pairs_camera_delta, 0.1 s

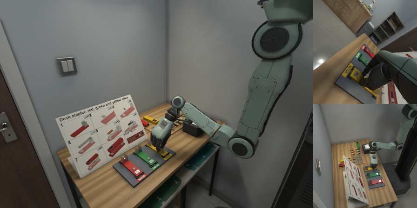R 21 237 846, -11 86 50, -70 29 -65, 1, tips 19 41 149, 22 70 150, 8 53 82, -13 50 73. Base. Camera 1383, -2 -91 -41

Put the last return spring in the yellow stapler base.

position x=+0 y=+0 z=+0 grip=+4 thumb thumb_x=+0 thumb_y=-4 thumb_z=+0 index index_x=-1 index_y=+3 index_z=+0 middle middle_x=+0 middle_y=+0 middle_z=+0 ring ring_x=+0 ring_y=+0 ring_z=-1 | base forward=+0 left=+0 turn_left=+0.0
